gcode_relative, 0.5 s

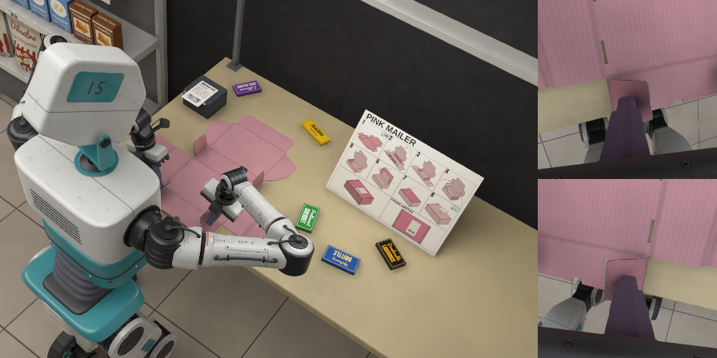R 357 -126 53, -2 27 -96, 6 -96 -27, 0. L 345 85 53, 1 -27 -96, 6 -96 27, 0. Base. Camera -507 -813 1635, 55 32 -77, 62 -78 11

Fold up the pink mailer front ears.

T1 G91 G1 X-1.7 Y26.5 Z-30.0
T2 G91 G1 X1.2 Y-26.4 Z-30.0 A0.0 B0.0 C0.0 S0.2
